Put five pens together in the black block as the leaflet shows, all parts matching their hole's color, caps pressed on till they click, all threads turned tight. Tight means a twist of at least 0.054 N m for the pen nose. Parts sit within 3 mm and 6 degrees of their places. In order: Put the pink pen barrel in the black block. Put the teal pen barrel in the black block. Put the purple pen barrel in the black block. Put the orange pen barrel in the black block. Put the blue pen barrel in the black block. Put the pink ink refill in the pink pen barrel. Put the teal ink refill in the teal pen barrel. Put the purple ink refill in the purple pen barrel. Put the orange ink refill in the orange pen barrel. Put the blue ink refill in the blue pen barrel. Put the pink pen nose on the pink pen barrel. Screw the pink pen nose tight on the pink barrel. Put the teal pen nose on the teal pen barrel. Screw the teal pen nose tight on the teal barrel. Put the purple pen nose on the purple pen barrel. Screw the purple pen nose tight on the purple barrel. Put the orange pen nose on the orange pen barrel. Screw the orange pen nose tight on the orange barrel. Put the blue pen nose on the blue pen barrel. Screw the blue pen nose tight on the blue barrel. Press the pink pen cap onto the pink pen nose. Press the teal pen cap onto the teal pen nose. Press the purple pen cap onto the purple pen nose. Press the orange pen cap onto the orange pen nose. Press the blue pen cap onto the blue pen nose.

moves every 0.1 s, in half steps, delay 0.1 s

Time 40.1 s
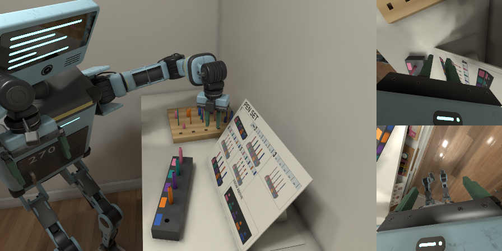C533 R406609373499600500438500421110e356569316 L524632459500600499591499458030e484597524

L553498590502528499500
L552498591500530500500e482500530
L552496591500530500500
L553496590500530497500
L550500585502528499500
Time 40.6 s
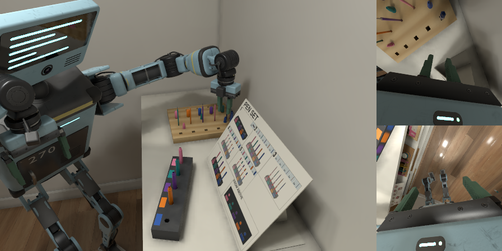C533 R406609373499600500438500421110e356569316 L538631484501600499576499435030e480598532

L543504575502526499500
L531514554500520500500
L519528531
L509528513
L503514505502500499500
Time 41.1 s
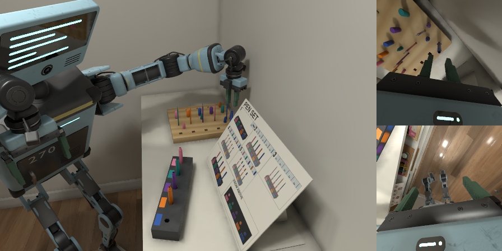C533 R406609373499600500438500421110e356569316 L547635499500600499564499423030e479599533

hold
hold
hold
hold
L499518498
L499536498
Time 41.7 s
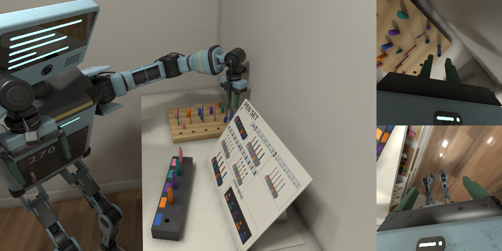C533 R406609373499600500438500421110e356569316 L547637500501600499564499423030e479600533

L500546500
L500548500
L500544500
L500536500
L500522500
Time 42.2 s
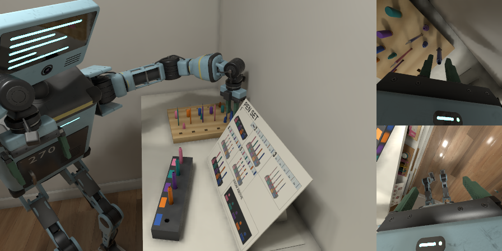C533 R406609373499600500438500421110e356569316 L547649500501600500564499423030e478602534

hold
hold
L500498500500500500470
hold
hold
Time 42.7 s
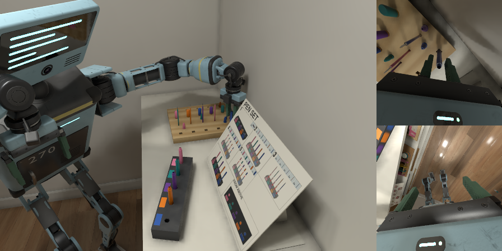C533 R406609373499600500438500421110e356569316 L547650500501600500564499423015e478603534

hold
hold
hold
L500490500
L500480500
L500470500
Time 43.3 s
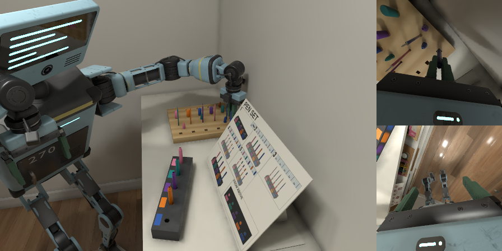C533 R406609373499600500438500421110e356569316 L547648500501600500564499423011e478602534

L499462498
Re499500498 L495440489e503480493
L487426475
L473436448500498500500
L459460424501496502500
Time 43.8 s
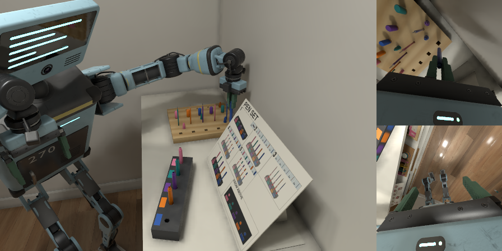C533 R406609373499600500438500421110e356569316 L544633494501600499564499424011e479598532

L452482411501496502500
L452496407498496501500
L452500407498496501500
L451500405498496501500e514490471
L449500406500496500500e518486463
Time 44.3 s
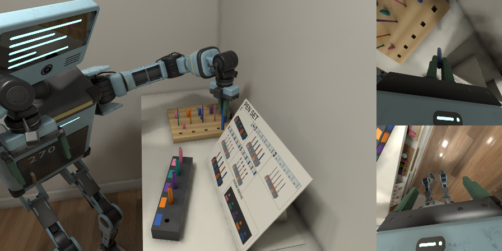C533 R406609373499600500438500421110e356569316 L531631468501600500567499426011e483596526

L449500406500496500500e517488461
L452500407498496501500
L452500407498496501500
L452500407500496500500
L452500407500496500500
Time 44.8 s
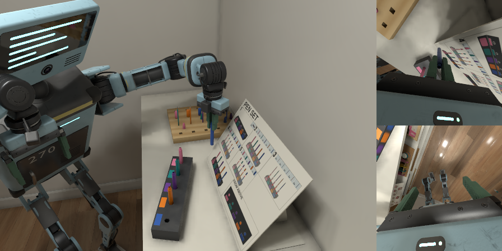C533 R406609373499600500438500421110e356569316 L518631442501600500570499429011e489594512

L452502407500496500500
L452500407498496501500e512486430
L452500407498494501500e509482425
L452500407
L451500405500496500500
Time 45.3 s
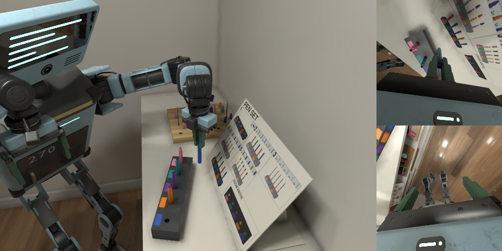C533 R406609373499600500438500421110e356569316 L505631417500600500573500432011e492591492

L451500405
L451500405499496498500
L452500407499494498500
L450500408e480488416
L450500408498496501500
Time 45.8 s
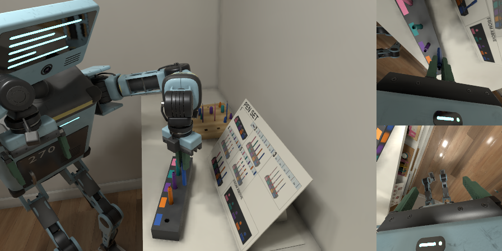C533 R406609373499600500438500421110e356569316 L491631391500600500576500435011e490588467

L452500407500496500500
L454502410500496500500
L465518432
L477530457497498500500
L492526481
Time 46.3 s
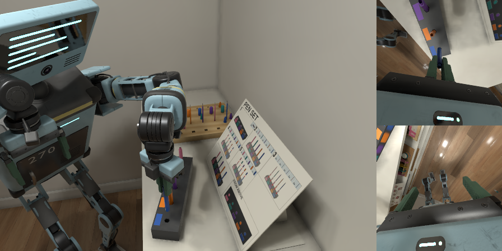C533 R406609372499600500438500421110e356569316 L481634370500600500578500438011e482589447

L498514494
L500506500
hold
hold
hold
L500512500
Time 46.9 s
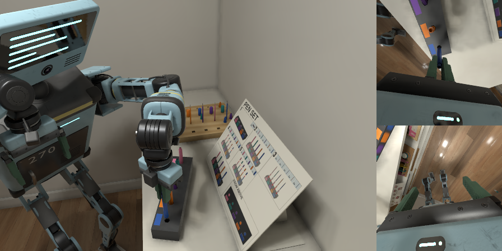C533 R406609373499600500438500421110e356569316 L480636370500600499578499438011e482590447

L500522500
L501522502
L501516502
L500518500
L499524498
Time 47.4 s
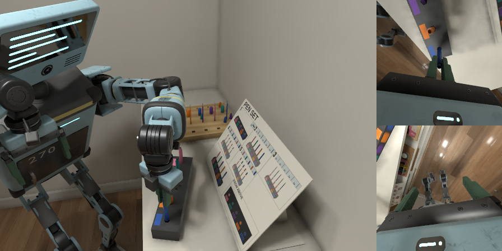C533 R406609373499600500438500421110e356569316 L481641370500600499578499438011e483593447

L500534500
L500538500
L500530500
L500518500
L500508500
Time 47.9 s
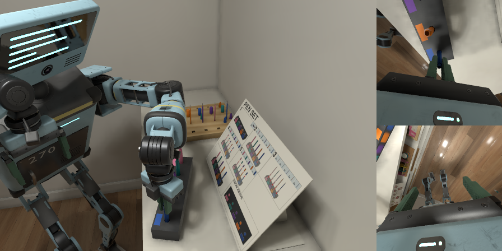C533 R406609373499600500438500421110e356569316 L480649370500600499578499438011e483597447

hold
hold
L500502500500500500519
hold
hold
hold
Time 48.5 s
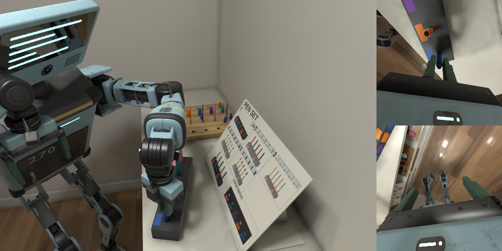C533 R406609373499600500438500421110e356569316 L480650370500600499578499438025e483597447

L500494500
L500484500
L500468500
L500454500
L507446517500500500492
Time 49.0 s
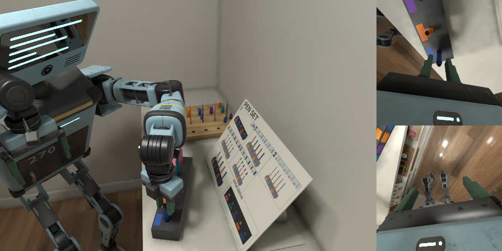C533 R406609373499600500438500421110e356569316 L480645370500600499578499438030e483594447

L515446546
L526458575500498500500e528474571
L533478592e533486592
L534492601e531496596
L535496602503498500500
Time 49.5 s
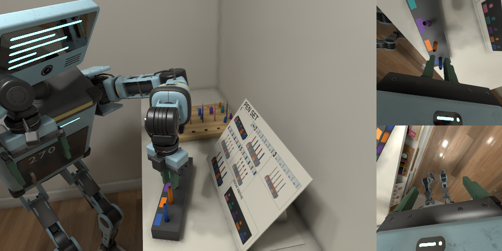C533 R406609373499600500438500421110e356569316 L486634387501600498579498438022e490589467

L536498604
L535496602501498502500
L535496602
L535496602500498500500
L537496601
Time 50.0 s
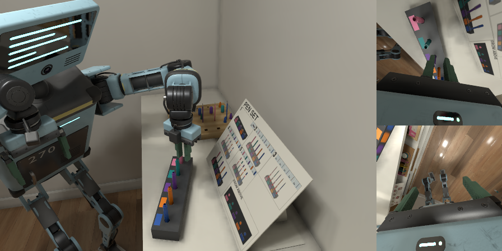C533 R406609373499600500438500421110e356569316 L496633415500600499580499440022e492592495

L537496601e485504594
L535496602503498500500
L535496602
L535496602500498500500
L535496602500498500500
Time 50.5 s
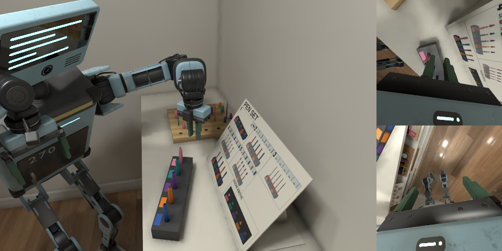C533 R406609373499600500438500421110e356569316 L505632443501600499581499441022e486595519

L534496601
L535496602501498502500
L537496601
L537496601502498499500
L535496602502498499500
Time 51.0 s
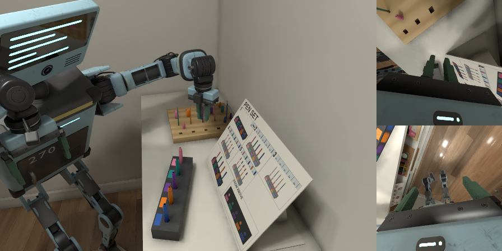C533 R406609373499600500438500421110e356569316 L515631472500600499582499442022e476600537

L535496602
L535496602500498500500
L536496600
L536498600502496499500
L536502600
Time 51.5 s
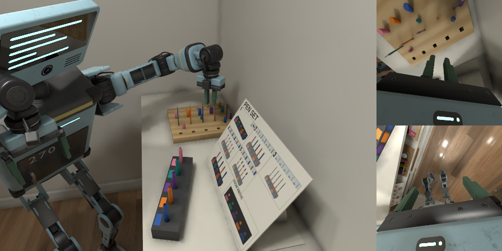C533 R406609373499600500438500421110e356569316 L523630497501600499582499443022e469602545

L527512581
L516528547
L507530520
hold
hold
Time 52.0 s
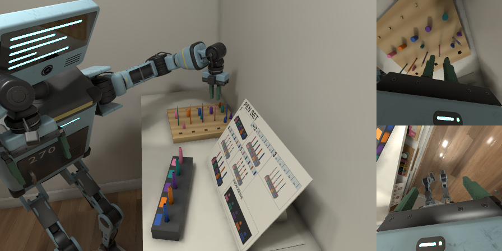C533 R406609373499600500438500421110e356569316 L529635515501600500583499445022e464604550

hold
hold
hold
L502518499
L502536499
L502540499
